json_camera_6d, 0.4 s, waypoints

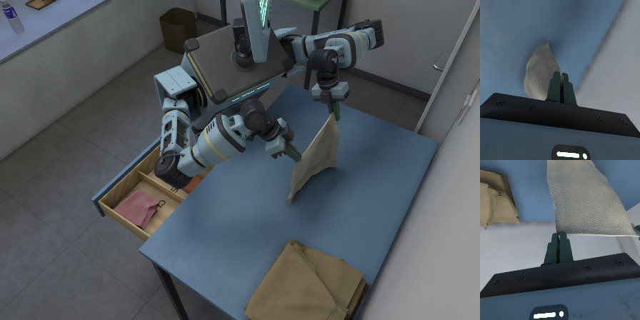R 175 -11 1151, 65 56 52, 16 -77 62, 3. L 331 -149 1291, 32 80 51, 77 10 -63, 3. Base. Camera 1962, -3 -63 -77
{"right": {"position": [0.175, -0.011, 1.151], "rotation": [-0.743, 0.326, 0.584, 0.155, -0.765, 0.625], "gripper": 0.003}, "left": {"position": [0.331, -0.149, 1.291], "rotation": [0.558, -0.588, 0.586, 0.768, 0.097, -0.633], "gripper": 0.003}, "base": [0.000, 0.000, 0.000]}

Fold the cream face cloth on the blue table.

{"right": {"position": [0.204, 0.025, 1.165], "rotation": [-0.765, 0.268, 0.585, 0.209, -0.757, 0.619], "gripper": 0.002}, "left": {"position": [0.358, -0.113, 1.307], "rotation": [0.554, -0.590, 0.586, 0.783, 0.131, -0.608], "gripper": 0.002}, "base": [0.000, 0.000, 0.000]}
